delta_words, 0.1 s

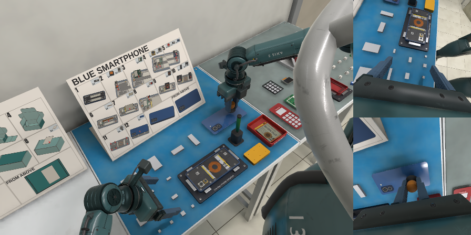R 156 678 644, 0 100 0, 82 -1 58, 23. L -77 658 301, 52 76 37, 58 0 -81, 100. Base. Camera 1525, -5 75 66, 100 7 0

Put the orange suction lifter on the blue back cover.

R left 1 down 11 near 2 close 23 L right 0 tipaway 0 B500500500
